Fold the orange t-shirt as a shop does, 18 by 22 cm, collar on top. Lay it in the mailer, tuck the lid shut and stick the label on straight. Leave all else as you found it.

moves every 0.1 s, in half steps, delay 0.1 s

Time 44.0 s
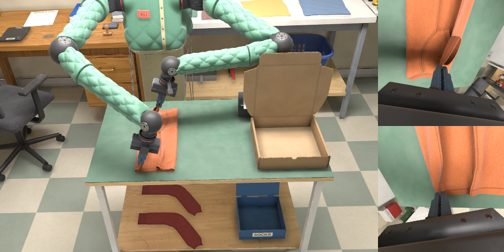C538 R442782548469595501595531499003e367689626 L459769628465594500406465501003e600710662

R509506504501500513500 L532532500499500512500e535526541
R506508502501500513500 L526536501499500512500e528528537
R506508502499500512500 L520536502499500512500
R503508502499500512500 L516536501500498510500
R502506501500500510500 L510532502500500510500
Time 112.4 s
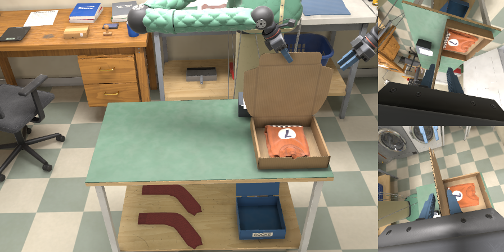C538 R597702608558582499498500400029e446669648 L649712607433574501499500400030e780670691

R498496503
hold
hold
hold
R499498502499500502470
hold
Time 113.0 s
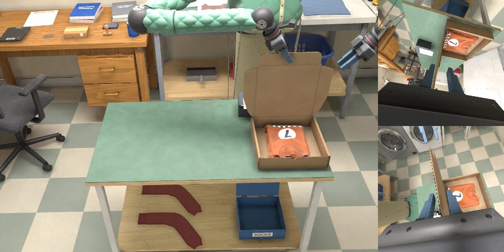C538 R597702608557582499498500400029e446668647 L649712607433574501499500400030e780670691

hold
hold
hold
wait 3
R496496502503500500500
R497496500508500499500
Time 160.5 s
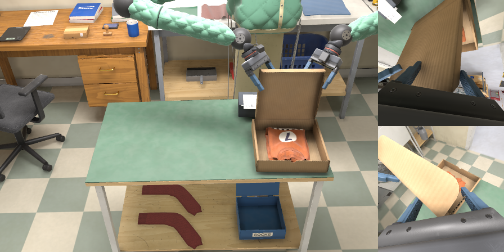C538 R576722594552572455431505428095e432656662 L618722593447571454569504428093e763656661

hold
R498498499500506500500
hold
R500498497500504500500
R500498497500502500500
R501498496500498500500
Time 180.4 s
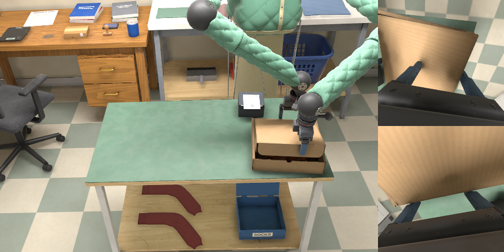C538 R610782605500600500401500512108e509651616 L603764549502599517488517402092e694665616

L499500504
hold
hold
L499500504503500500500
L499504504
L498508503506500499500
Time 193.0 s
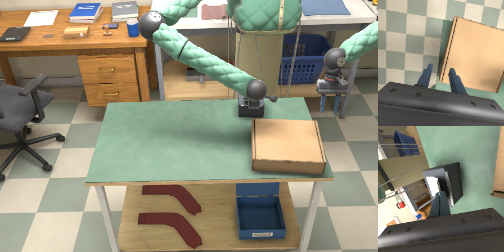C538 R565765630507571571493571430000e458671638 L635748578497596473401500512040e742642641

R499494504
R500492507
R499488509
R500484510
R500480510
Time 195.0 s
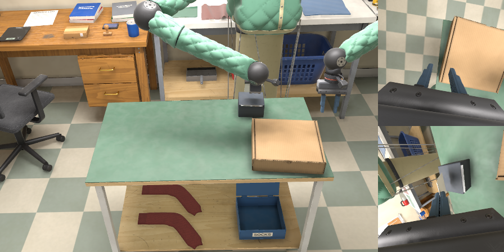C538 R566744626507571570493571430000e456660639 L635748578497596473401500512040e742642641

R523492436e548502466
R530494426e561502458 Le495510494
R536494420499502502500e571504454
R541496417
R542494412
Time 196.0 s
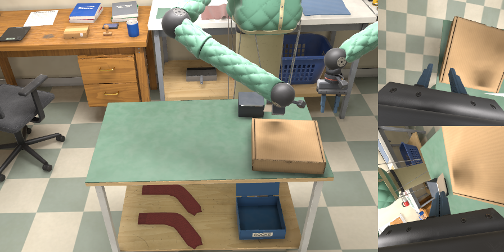C538 R584743584507570571492571430000e487662622 L635748578497596473401500512040e742642641

R524504434
R524504438
R521502446
R517502451
R515502457
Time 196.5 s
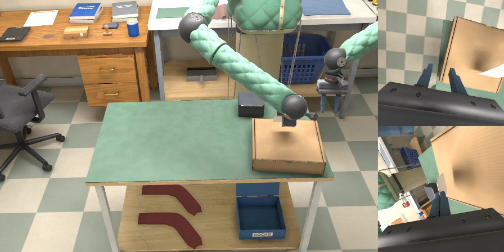C538 R590744567508570571492572431000e502666617 L635748578497596473401500512040e742642641

R512502465
R509502472
R508502479
R504498488
hold
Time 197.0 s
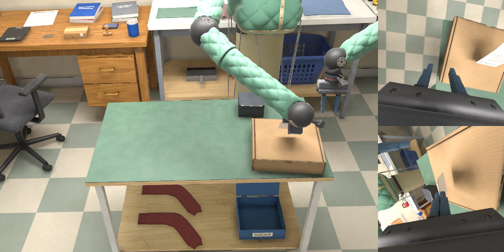C538 R593745560508570571492571430000e511668615 L635748578497596473401500512040e742642641

hold
hold
R498498503
hold
R496498502
hold
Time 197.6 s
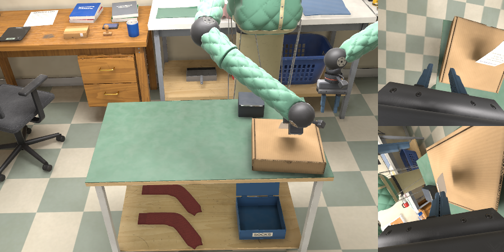C538 R593745559508570571492571430000e511668615 L635748578497596473401500512040e742642641

hold
hold
R498498506e523508499
R499500512e521506498
R500502514
R500502517498500499500
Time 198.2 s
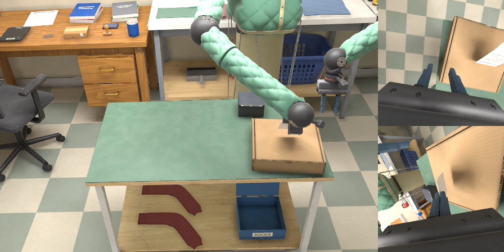C538 R593745561508570571492571430000e510667616 L635748578497596473401500512040e742642641

R501506520
R501508523
R500512524
R500514524
R500518524
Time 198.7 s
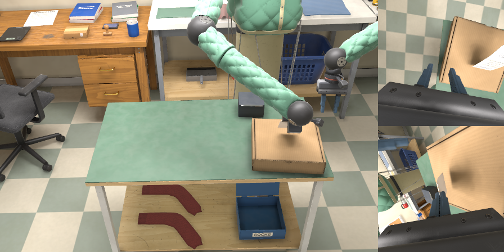C538 R594748566508571570492571430000e507668616 L635748578497596473401500512040e742642641

R501520523
R501522520
R501524513498502499500
R497522500
R496520488500500500500
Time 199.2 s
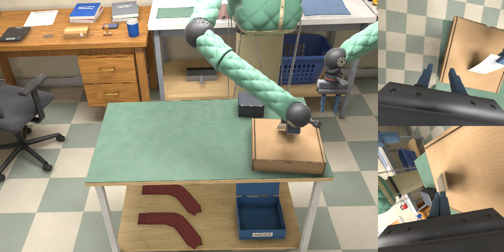C538 R594755570509571570492570429000e505672617 L635748578497596473401500512040e742642641

R495520482
R497522481
R495522482
R496522488
R495524489
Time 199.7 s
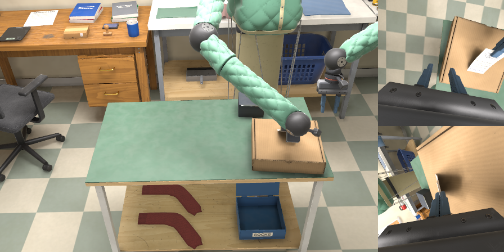C538 R594761564509571570492571430000e511677616 L635748578497596473401500512040e742642641

R494526491
R496524495
R498520496
R498516499
R497514500
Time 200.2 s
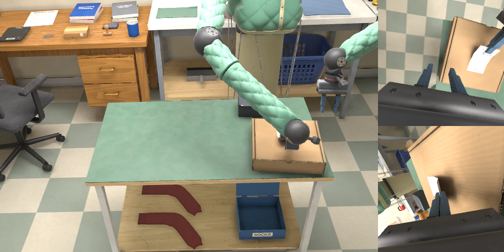C538 R593768562509571570492571430000e515681616 L635748578497596473401500512040e742642641

R497510500
R499506502
hold
hold
hold
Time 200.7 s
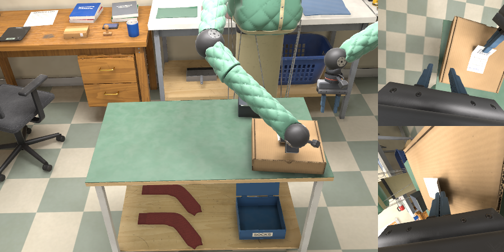C538 R594770562509571570492571430000e516682617 L635748578497596473401500512040e742642641

R496498502
hold
hold
R496496502
hold
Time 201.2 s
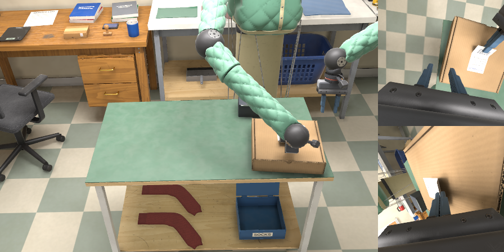C538 R593770562509571570492571430000e515682617 L635748578497596473401500512040e742642641

hold
hold
L487500508
L475502514
L460506519
L451510522
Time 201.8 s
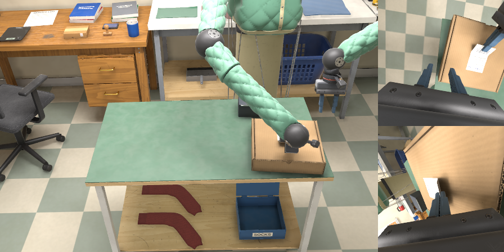C538 R593770562509571570492571430000e515682617 L632749580497596473401500511040e739643639

L437518524
L431524522
L427528517e432526455
L426530512e429522455
L427532503501500498500
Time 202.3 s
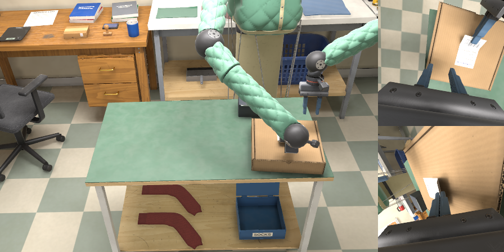C538 R593770562509571570492571430000e515682617 L615755584497596473401500511040e725647629

L427534496
L430538485
L434544479
L452540481
L469538488
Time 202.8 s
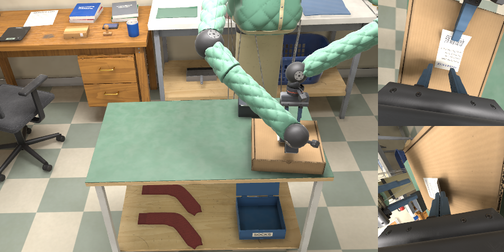C538 R593770562509571570492571430000e516682617 L598766580498597474401501511040e707655620

L486530492
L494526498
L498516499
L499510502
L499504502
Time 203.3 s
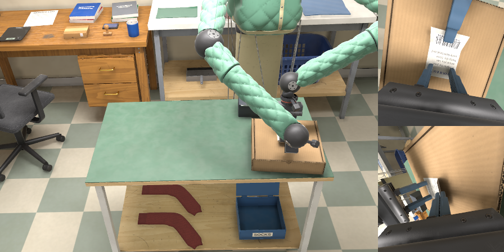C538 R593770562509571570492571430000e515682617 L595773578498597474401501511040e704660619

L498504503
hold
hold
hold
hold
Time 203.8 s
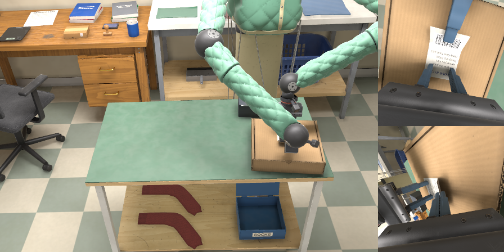C538 R593770562509571570492571430000e515682617 L595774578497597474401500512039e704660619

R499498502500500500514 L500502503
L500504503
hold
hold
hold
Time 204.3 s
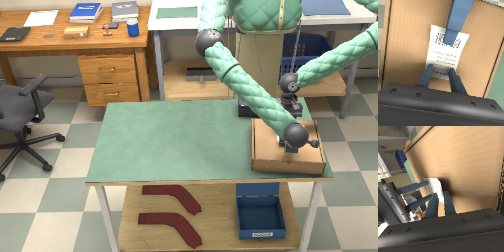C538 R593770561509571570492571430014e516682617 L595774578497597474401500512040e705660619

R499496502
R498494499
R497492493
R496490488
R499488484
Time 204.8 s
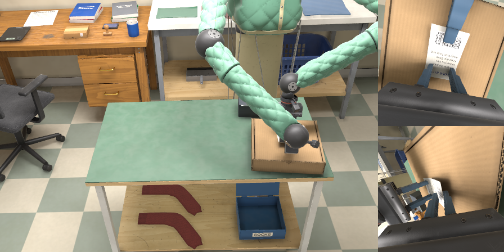C538 R593770560509571570492571430014e517682616 L595774578497597474401500512040e705660619

R498486479
R496482478
R493478483497500500500
R488472489494500501500
R475464494492500501500e502480494
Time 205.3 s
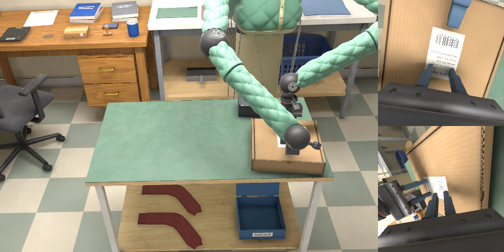C538 R592766554509572569492570429014e519680616 L595774578497597474401500512040e704660619

R460454499492500501500
R438444501489500502500
R421442501486500502500
R413444503484500501500
R415452506484500501500
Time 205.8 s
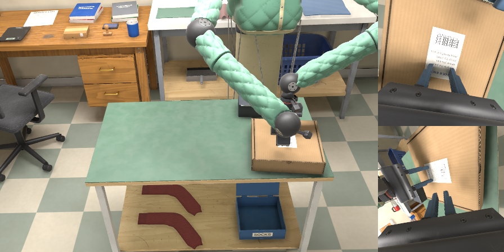C538 R577753553507579561490562422014e499666618 L595774578497597474401500512040e705660619

R415458514484500501500
R411460519483500503500e426464526
R413464527483500503500e425464531 Le486506495
R412466531483500503500e424472535
R417470535486500502500e430478537
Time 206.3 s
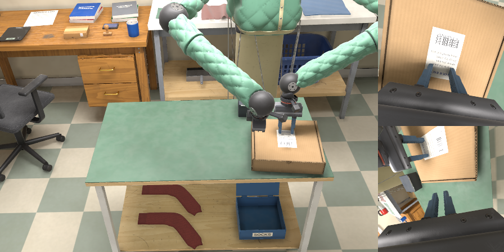C538 R555743558506587549489549413014e474654628 L595774578497597474401500512040e704660619

R419476536486500502500
R426480536487500501500
R436486536489500502500
R445492533492500501500
R453492528492498501500
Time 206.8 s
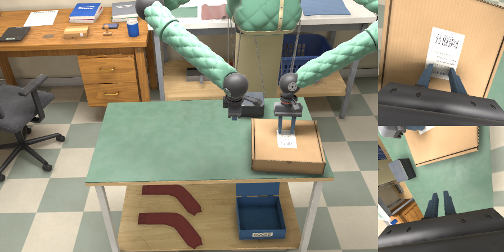C538 R535739567504593538489538408014e454649641 L595774578497597474401500511039e704660619

R465494522
R476496517497500500500
R489498509e501504498
R497496505e512498489
R503496502499500502500e514506488
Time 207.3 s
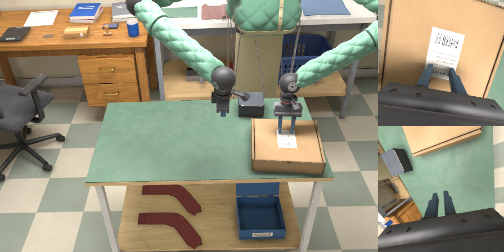C538 R527738571504594534489534407014e448647646 L595774578497597474401500511039e704660619

Re512508489
hold
hold
hold
hold
R503496502
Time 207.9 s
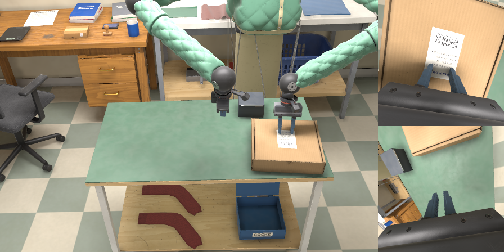C538 R527738571504594534489534407014e448647646 L594774578497597474401500512039e704660619

R506494502
hold
R506496502
hold
hold
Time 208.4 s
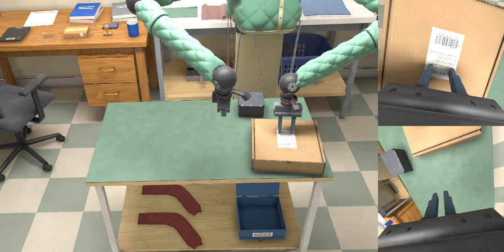C538 R528738570504594534489534407014e449647645 L594774578497597474401500512039e704660619

L500494503503500500500
L500488500506500499500
L500486490514500498500
L499486480524500497500
L498492472528500498500
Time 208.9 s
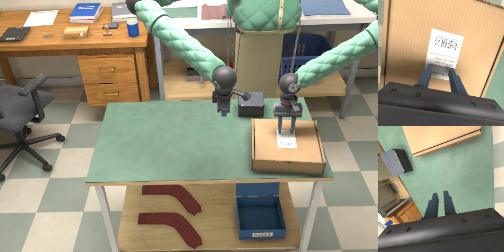C538 R528738570504594534489534407014e449646645 L594772576499599484401501512040e702659618

L496500471527500497500
L498508479521500498500
L499510487513500499500
L502510494
L503508500
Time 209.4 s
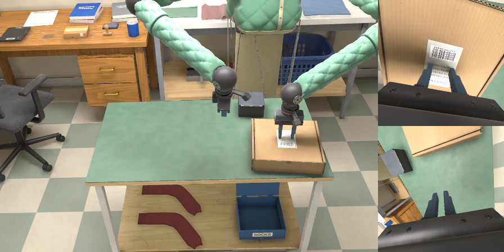C538 R528738570504594534489534407014e449646645 L593774570500600500401500511040e698663617

L502506504500500500500
L502504504
hold
hold
L502496504
L502490501
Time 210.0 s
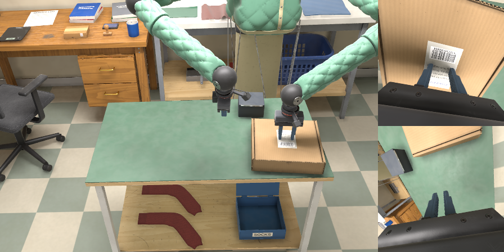C538 R528738570504594534489534407014e449646645 L593775570500600500401500511040e698663617

L500484490
L497482476
L496488463
L498496457
L499504467
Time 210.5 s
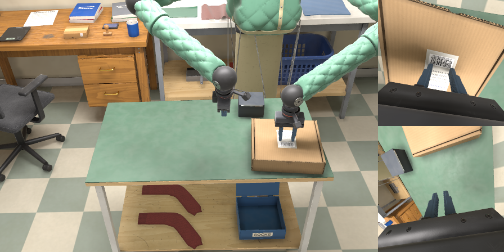C538 R528738571504594534489534407014e449646645 L592773563500600500401500512040e695663616

L499508480
L499512494
L502512501
hold
L503502502
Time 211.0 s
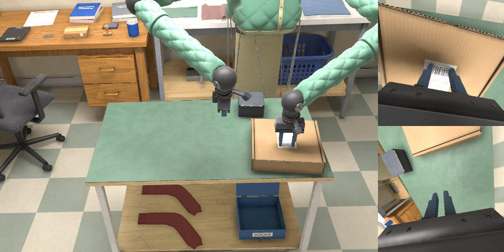C538 R528738571504594534489534407014e449646645 L592775560500600500401500512040e693665616

hold
hold
L503492502
L503480502e488500496
L502472501e488492496
L500470503
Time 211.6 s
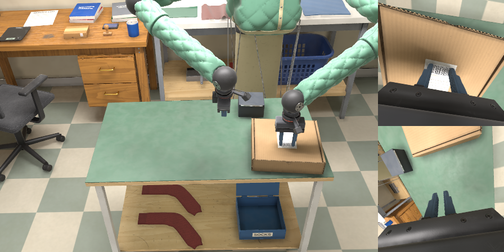C538 R528738570504594534489534407014e449646645 L592773560500600500401500512040e694663616

L500480503
L502490504
hold
hold
R493496507500500500540 L505494503500500500540
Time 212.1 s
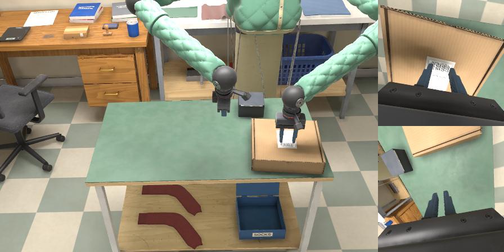C538 R528738570504594534489534407014e449646645 L592770560500600500401500511040e694662616

R485494514498500499540 L509488509500500500540
R475492522497500500540 L512482514497500500540
R466488528496500502540 L516478519497500500540
R454488534494500501540 L522474520500500500540
R448488539494500501540 L526470523500500500524
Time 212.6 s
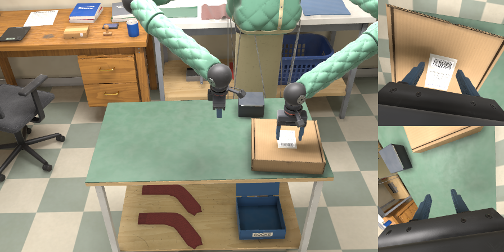C538 R522737575503595532489532406065e441645653 L595767563500600499401500512096e699658617

R438486547494500501534 L529464528497500500500
R430484551494500501500 L533460530
R426484553493500500500e448502564 L534460531497500500500
R426484553492500501500e453500564 L534460531497500500500
R427484552492500501500e457500565 L534460531
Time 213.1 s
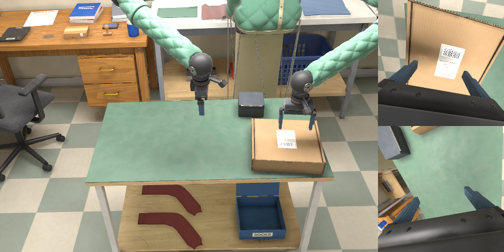C538 R503734587503597525489526404110e425645672 L602758570500600497401500511110e710651622

R427484552493500503500 L534462531497500500500
R426482553494500501500 L534458531e527476514
R429484553494500501500 L533458533
R425486555492500501500 L534458531498500499500
R426484553492500501500 L536462532497500500500
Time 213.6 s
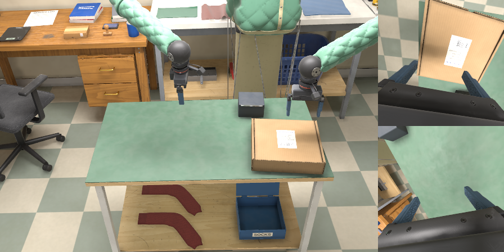C538 R484731600502598519489519402110e412647695 L611747578499600495401500512110e721644627

R426482553493500503500 L536460532
R429484553494500501500 L534460531499500502500
R435486547494500501500 L531464529
R443488540494500501500 L527468524498500499500
R454488534494500501500 L522472520498500499500
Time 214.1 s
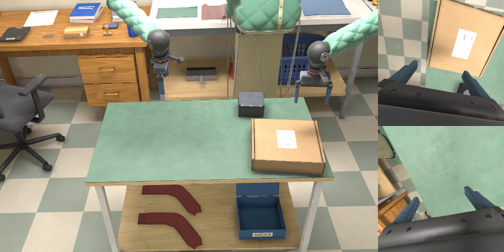C538 R464727613502599512489512401110e404652719 L619738586499600493401500512110e732639634

R462490530 L519478518
R471492524497500500500 L515482513
R481494516 L510488510499500502500
R491496509499500502500 L508492506
R499496504
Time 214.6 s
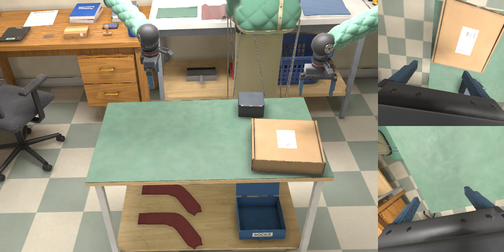C538 R456726619502600509488509401110e402655728 L622734589499600491401500512110e736638637

hold
hold
L500498503
hold
hold
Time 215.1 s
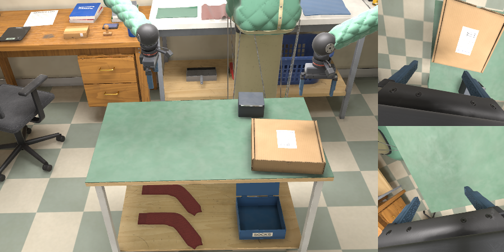C538 R456726619501600509488509401110e402655729 L623734589499600491401500512110e736638637

hold
hold
hold
hold
hold
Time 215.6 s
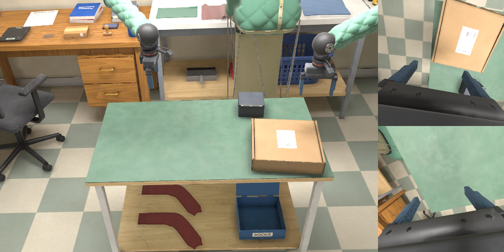C538 R456726619501600509488509401110e402655729 L623734589499600491401500512110e736638637

hold
hold
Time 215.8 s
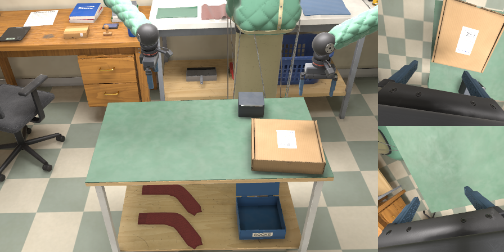C538 R456726619501600509488509401110e402655729 L623734589499600491401500512110e736638637

hold
hold
hold
hold
hold
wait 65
done
